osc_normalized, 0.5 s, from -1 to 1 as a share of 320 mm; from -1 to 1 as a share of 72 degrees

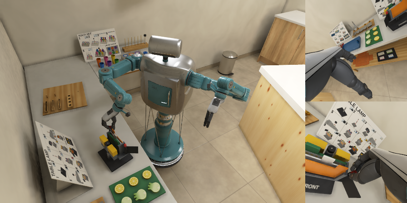R 587 -103 190, 0 0 -100, 75 -67 0, 6, tips 15 36 124, 23 55 124, 6 59 125. L 309 420 302, 0 0 -100, -100 0 0, 96, tips 15 12 123, 21 -106 124, 4 -106 125. Base. Camera 1184 520 1129, -66 -36 -66, -50 86 3

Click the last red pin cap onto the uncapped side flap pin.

[0.002, 0.001, 0.002, -0.001, 0.005, 0.000, 1.00, 0.000, 0.000, 0.000, 0.000, 0.000, 0.000, 0.000, 0.000, 0.000, 0.000, 0.000, 0.000, 0.000, 0.000, 0.000, -1.00, 0.000, 0.000, 0.000, 0.000, 0.000, 0.000, 0.000, 0.000, 0.000, 0.000, 0.000, 0.000]
